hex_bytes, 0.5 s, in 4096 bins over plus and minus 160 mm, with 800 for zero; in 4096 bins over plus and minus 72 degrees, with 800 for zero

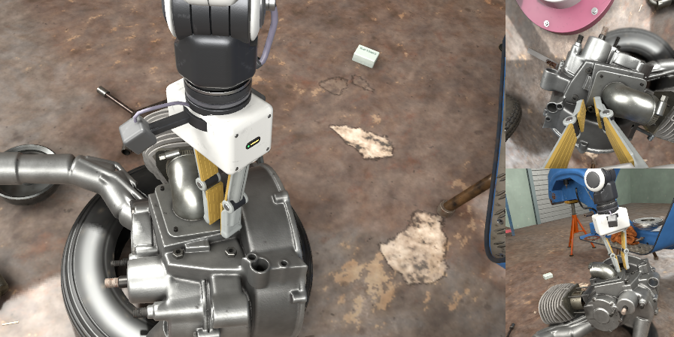R 19 533 333, 8 99 -14, -68 16 72, 18. Camera 871, 8 79 60, 99 -10 0

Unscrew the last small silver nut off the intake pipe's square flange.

7EB83D7FE8207C6BAADFE
